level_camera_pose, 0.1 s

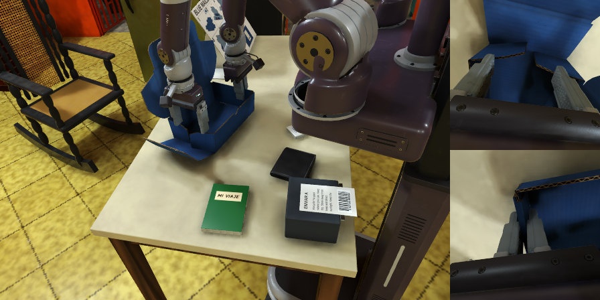R -4 579 934, 6 100 1, -53 5 -85, 13. L -157 547 749, 1 100 -1, -85 1 52, 85. Base. Camera 634, -7 66 75, 99 11 0
R499645484506600501447505415013 L461637437501600499415501552085 B500500500

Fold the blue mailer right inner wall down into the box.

R500647484516599497449506415010 L460639438500600500415501552082
